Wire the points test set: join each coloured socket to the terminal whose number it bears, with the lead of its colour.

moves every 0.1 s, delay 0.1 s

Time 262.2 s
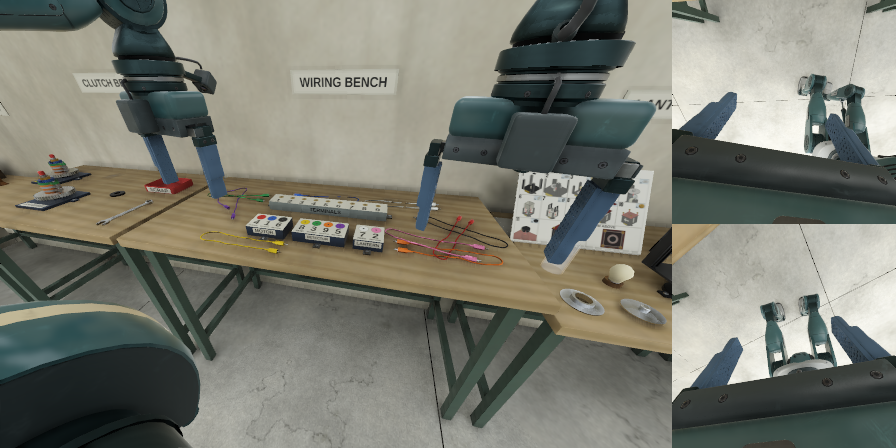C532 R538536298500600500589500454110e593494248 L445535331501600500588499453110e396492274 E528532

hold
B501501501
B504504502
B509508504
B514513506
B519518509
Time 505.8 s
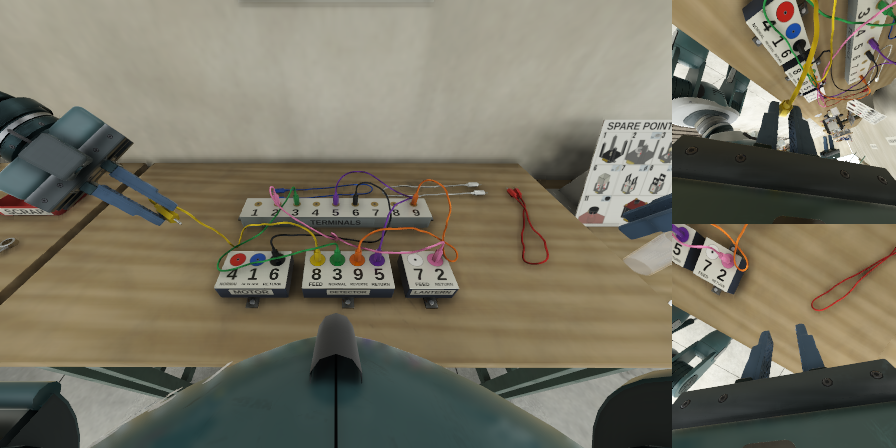C546 R603558304478594525574500567030e634548230 L442551307567575497554455571013e366532248 E500546

L498459539516509502500e512477530
L509462539516510502500e515478533
L521465538517510502500e519476534
L533471534517510502500
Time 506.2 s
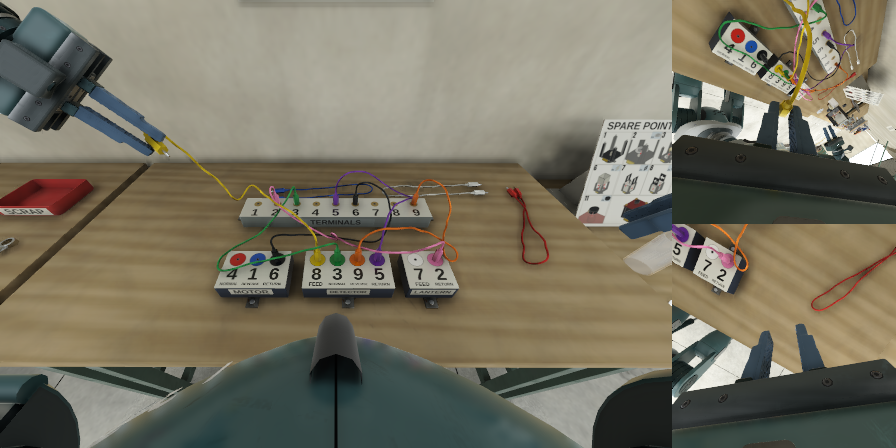C546 R603558304478594525574499567030e634548230 L442532325565576505565441547013e374520264 E500546

L542478530517509503500
L548485525516509503500
L552490522516510503500
L553495519516510503500e526484525
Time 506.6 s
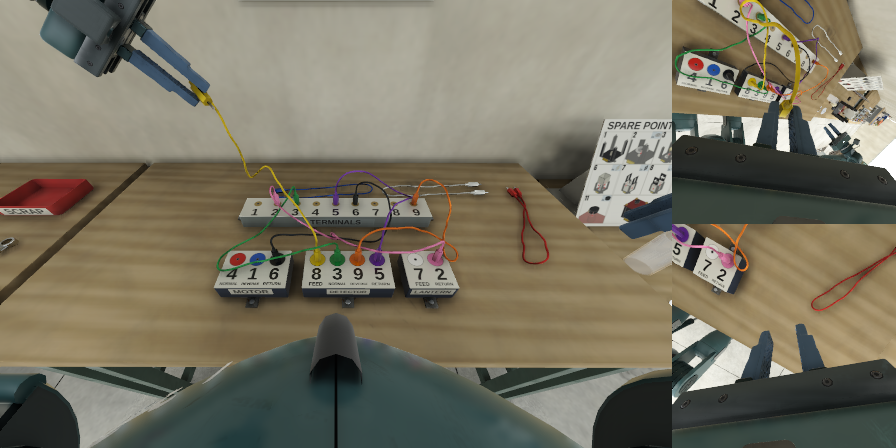C546 R602557304478594525574499567030e634548230 L460523337563576514573435522013e384513278 E500546

L554498517516510504500e528484524
L554502516516510505500e530487524
L555506516515510505500e532490524
L554509516515509505500e533492522
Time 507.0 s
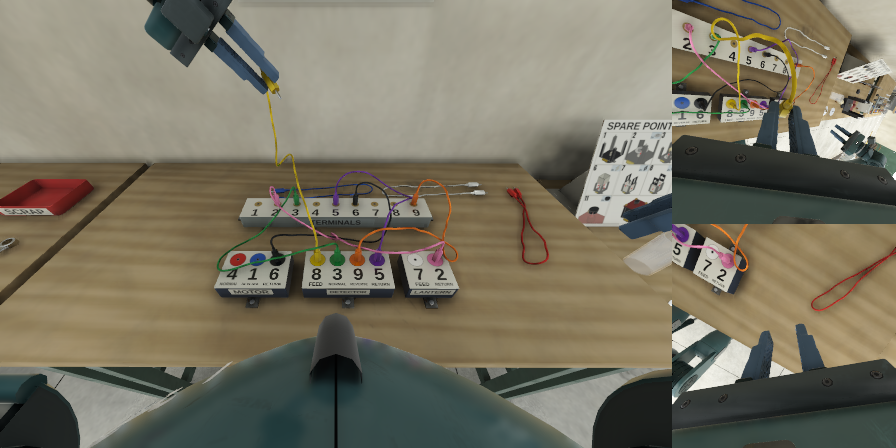C546 R602558304478594525574499567030e634548230 L482523344561576522579438496013e397507288 E500546

L553512515516509505500e534493521
L551517514516510506500e535496520
L549521515515510506500e536498519
L547526516515510506500e537501518
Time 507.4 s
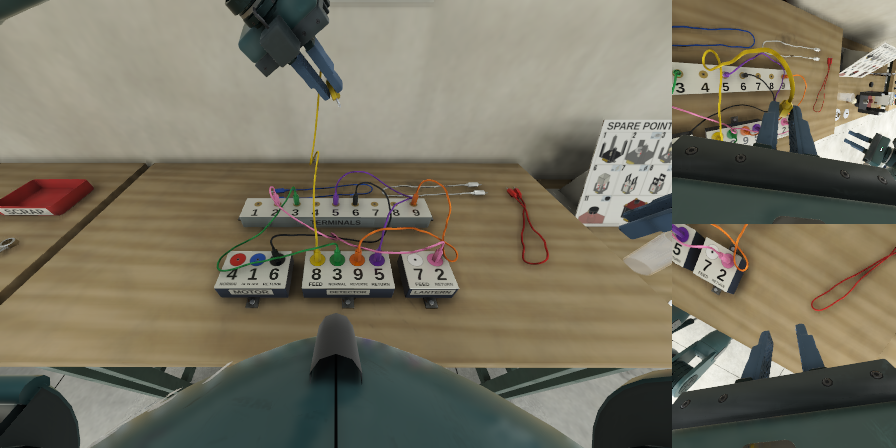C546 R602558304478594525574499567030e634548230 L505529350558575531581449472013e412505297 E500546

L545529517515509507500
L542534517514509508500
L539537517514509508500
L535541516514509508500
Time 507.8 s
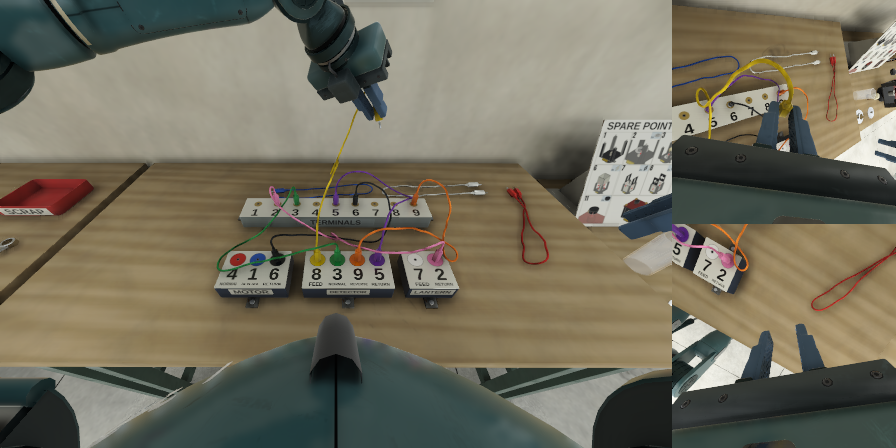C546 R602558304478594525574500567030e634548230 L522540356556574537580463454013e424507302 E500546

L530544515515509508500e531512509
L525548511514509509500e528513507
L519552508514509509500e524515507
L512554503512508508500e518516506
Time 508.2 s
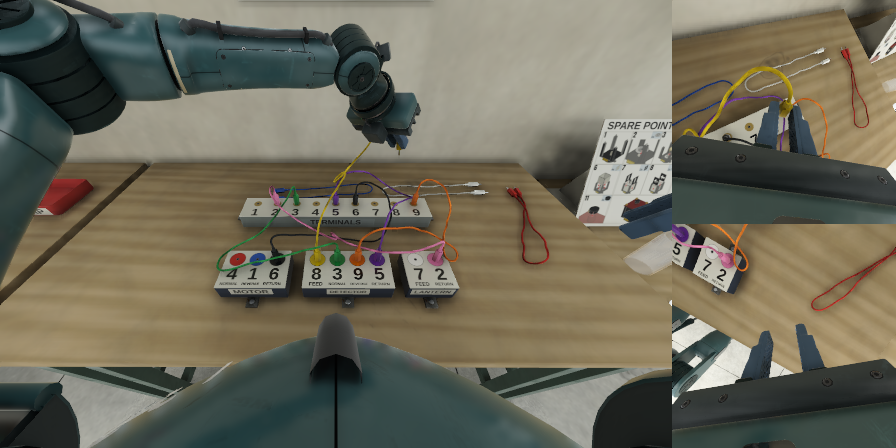C546 R602557304478594525574500567030e634548230 L535558362553572545576484437013e438512307 E500546

L507554499510506507500e514517505
L503545498506504504500e510517505
L501532499
L499517499
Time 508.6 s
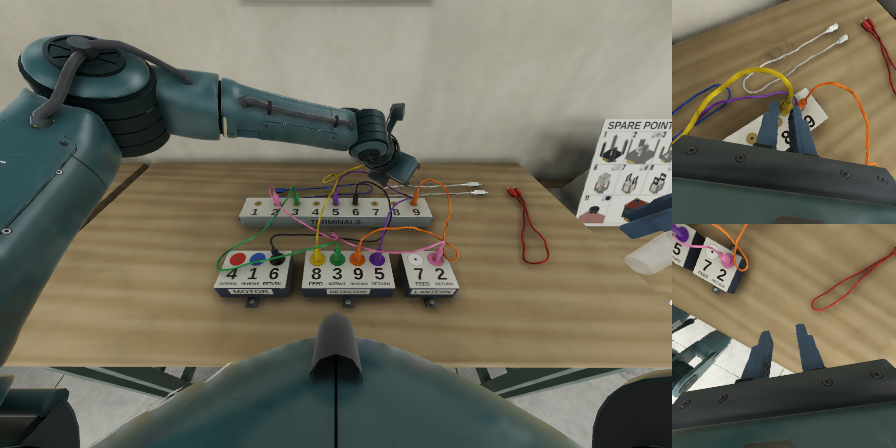C546 R602557304478594525574500567030e634548230 L539581362550570550570501429013e444521309 E500546

hold
L499500500
hold
hold
L500500500
